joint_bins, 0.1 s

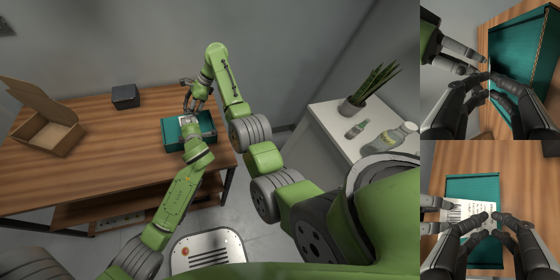R joints -4 34 46 25 78 -133 59, 637 -40 916, -6 47 -88, 100 5 -4, 4, tips 19 -10 147, 18 10 146, -18 10 146, -18 -10 147. L joints -42 -25 56 84 -19 -81 66, 554 -24 921, 88 3 -47, -47 -2 -88, 0, tips 19 5 146, 18 -7 146, -18 -7 146, -18 5 146. Torso joints 634. Base. Head -12 56. Camera 103 -16 1469, 54 -12 -83, -21 -98 0

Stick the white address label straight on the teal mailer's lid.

126 126 127 130 126 131 127 8 128 128 128 128 128 128 128 128 128 128 128 128 128 129 129 127 130 126 128 0 128 128 128 128 128 128 128 128 128 128 128 128 128 128 128 128 128 128
